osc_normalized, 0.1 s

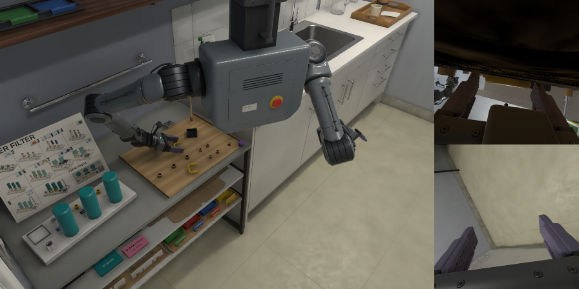R 19 -593 66, -4 -71 -70, -2 70 -71, 94. L 375 187 25, 2 -89 -46, 100 2 0, 81. Base. Camera -892 445 1118, 71 -26 -65, -35 -94 0

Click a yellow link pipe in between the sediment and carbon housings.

[0.000, 0.000, 0.000, 0.000, 0.000, 0.000, -1.00, -0.003, 0.001, 0.000, 0.002, 0.006, 0.000, 0.13, 0.000, 0.000, 0.000]
